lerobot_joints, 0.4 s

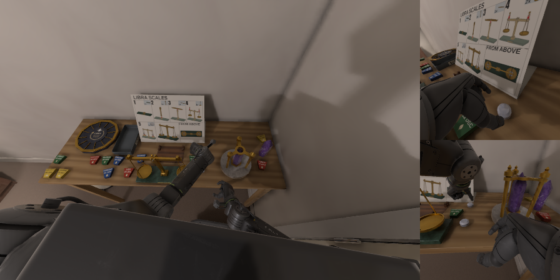R joints -5 27 -62 104 -36 -44 115, 316 4 70, 16 59 -80, 96 -26 0, 28, tips 13 11 104, 13 67 106, 5 37 62, -8 33 56, -18 33 50. L joints 11 -1 -26 71 -41 -62 119, 542 131 64, 47 -18 -86, -36 -93 -1, 35, tips 12 -7 104, 13 -72 106, 5 -36 63, -8 -34 56, -18 -32 50. Torso joints 918. Base. Head 8 56. Camera 123 10 777, 56 8 -83, 15 -99 0
{"right_j1.pos": -4.5, "right_j2.pos": 27.4, "right_j3.pos": -61.9, "right_j4.pos": 104.1, "right_j5.pos": -36.1, "right_j6.pos": -44.2, "right_j7.pos": 114.9, "right_grip.pos": 35, "right_thumb_x.pos": 12.7, "right_thumb_y.pos": 11.2, "right_thumb_z.pos": 104.3, "right_index_x.pos": 13.0, "right_index_y.pos": 67.3, "right_index_z.pos": 105.6, "right_middle_x.pos": 5.3, "right_middle_y.pos": 36.8, "right_middle_z.pos": 62.3, "right_ring_x.pos": -8.0, "right_ring_y.pos": 33.4, "right_ring_z.pos": 55.6, "right_little_x.pos": -17.7, "right_little_y.pos": 32.5, "right_little_z.pos": 50.3, "left_j1.pos": 11.1, "left_j2.pos": -0.7, "left_j3.pos": -25.9, "left_j4.pos": 71.1, "left_j5.pos": -41.2, "left_j6.pos": -62.5, "left_j7.pos": 118.9, "left_grip.pos": 43, "left_thumb_x.pos": 12.0, "left_thumb_y.pos": -6.7, "left_thumb_z.pos": 104.5, "left_index_x.pos": 12.5, "left_index_y.pos": -71.7, "left_index_z.pos": 105.6, "left_middle_x.pos": 5.5, "left_middle_y.pos": -36.3, "left_middle_z.pos": 62.5, "left_ring_x.pos": -8.3, "left_ring_y.pos": -34.0, "left_ring_z.pos": 55.8, "left_little_x.pos": -18.3, "left_little_y.pos": -32.4, "left_little_z.pos": 50.4, "t1.pos": 918.4, "forward.pos": 0.0, "left.pos": 0.0, "turn_left.pos": 0.0, "pan.pos": 8.3, "tilt.pos": 55.6}

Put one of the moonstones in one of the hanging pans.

{"right_j1.pos": -4.4, "right_j2.pos": 27.3, "right_j3.pos": -62.0, "right_j4.pos": 104.1, "right_j5.pos": -36.0, "right_j6.pos": -44.3, "right_j7.pos": 114.7, "right_grip.pos": 36, "right_thumb_x.pos": 12.8, "right_thumb_y.pos": 11.1, "right_thumb_z.pos": 104.3, "right_index_x.pos": 13.1, "right_index_y.pos": 67.5, "right_index_z.pos": 105.7, "right_middle_x.pos": 5.3, "right_middle_y.pos": 36.8, "right_middle_z.pos": 61.9, "right_ring_x.pos": -8.0, "right_ring_y.pos": 33.9, "right_ring_z.pos": 55.4, "right_little_x.pos": -17.5, "right_little_y.pos": 32.5, "right_little_z.pos": 50.4, "left_j1.pos": 11.2, "left_j2.pos": -0.9, "left_j3.pos": -25.9, "left_j4.pos": 70.1, "left_j5.pos": -41.3, "left_j6.pos": -62.2, "left_j7.pos": 119.3, "left_grip.pos": 44, "left_thumb_x.pos": 12.1, "left_thumb_y.pos": -6.4, "left_thumb_z.pos": 104.5, "left_index_x.pos": 12.6, "left_index_y.pos": -71.8, "left_index_z.pos": 105.6, "left_middle_x.pos": 5.4, "left_middle_y.pos": -36.9, "left_middle_z.pos": 62.0, "left_ring_x.pos": -8.4, "left_ring_y.pos": -34.0, "left_ring_z.pos": 55.9, "left_little_x.pos": -18.1, "left_little_y.pos": -32.4, "left_little_z.pos": 50.5, "t1.pos": 918.3, "forward.pos": 0.0, "left.pos": 0.0, "turn_left.pos": 0.0, "pan.pos": 8.2, "tilt.pos": 55.6}
